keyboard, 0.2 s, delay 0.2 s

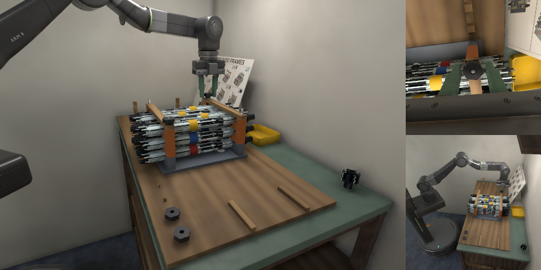R 21 173 851, 0 100 0, 92 0 38, 39. Base. Camera 343, 0 37 93, 100 -1 0

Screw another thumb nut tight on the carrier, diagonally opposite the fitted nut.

> q24
